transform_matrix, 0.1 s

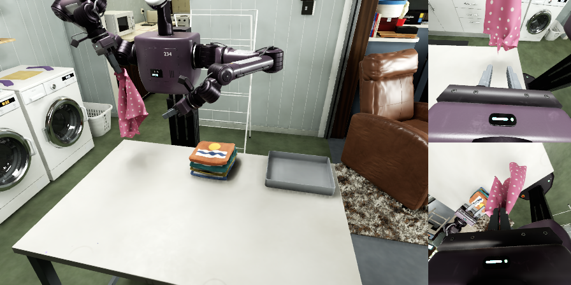R 414 -68 1219, -5 35 -93, -62 -74 -25, 3. L 424 125 1056, -10 -84 -53, -99 12 1, 31. Base. Camera 1370 522 1513, -84 -19 -51, -21 98 -1
right matrix: 0.780 -0.624 -0.050 0.414 -0.570 -0.741 0.354 -0.068 -0.258 -0.247 -0.934 1.219; gripper: 0.003
left matrix: -0.052 -0.993 -0.104 0.424 -0.532 0.116 -0.839 0.125 0.845 0.011 -0.534 1.056; gripper: 0.031
base: 0.000 0.000 0.000

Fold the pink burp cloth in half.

right matrix: 0.863 -0.502 -0.052 0.412 -0.457 -0.822 0.341 -0.065 -0.214 -0.271 -0.939 1.220; gripper: 0.004
left matrix: -0.054 -0.991 -0.123 0.423 -0.497 0.134 -0.857 0.121 0.866 0.014 -0.500 1.057
